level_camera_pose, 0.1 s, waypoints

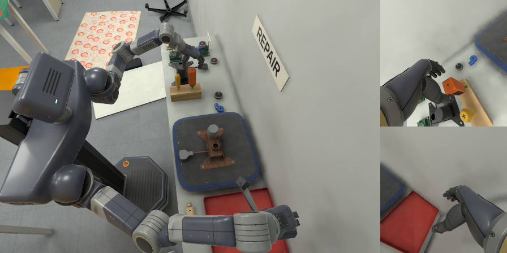R 220 663 57, 0 100 0, 97 0 24, 88, tips 15 -4 124, 21 99 126, 4 99 125, -12 99 122, -28 99 105. L -4 793 812, 0 100 0, -99 0 -14, 65, tips 15 -7 125, 21 -87 126, 4 -87 125, -12 -88 122, -27 -87 110. Base. Camera 1039, -2 87 49, 100 2 0
R555666264500600500597500524088t500500500i500500500m500500500r500500500l500500500 L499698453500600500401500486065t500500500i500500500m500500500r500500500l500500500 B500500500

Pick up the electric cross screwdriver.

L500709452500600500401500483060t500497500i500501499m500503500r500503500l499501500
